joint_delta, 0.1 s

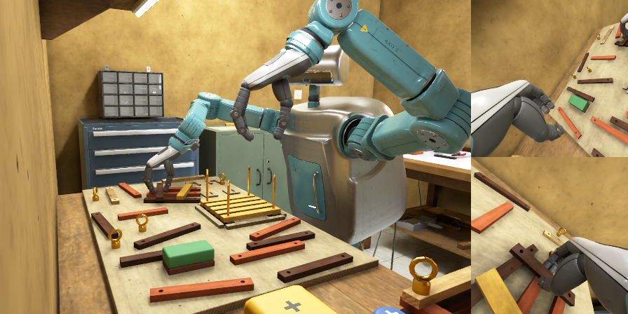R joints 124 29 -109 102 63 -71 88, 628 -121 42, 0 0 -100, 99 -14 0, 17, tips 15 31 124, 21 63 125, 4 63 125. L joints 145 73 -88 91 98 -90 7, 531 425 277, 0 0 -100, -97 24 0, 36, tips 15 -21 124, 21 -72 125, 4 -72 125. Torso joints 134. Base. Camera 788 960 338, -35 -92 -18, -93 36 1

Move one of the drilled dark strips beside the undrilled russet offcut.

R505502504499507501487485t501511497i500492498m500495499 L500500500500500500500499t500500500i500501500m500500500 B500500500
